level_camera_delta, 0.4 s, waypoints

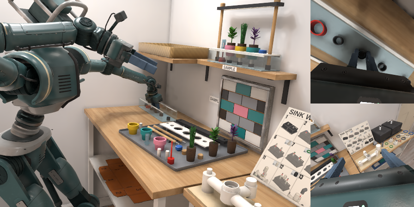R -4 93 816, 91 40 -1, -1 0 -100, 110. L 35 496 1855, 24 94 24, 70 0 -71, 22. Base. Camera 517, 1 24 97, 100 -5 0

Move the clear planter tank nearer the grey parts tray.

R500500500 L484476490500497500478 B500500500
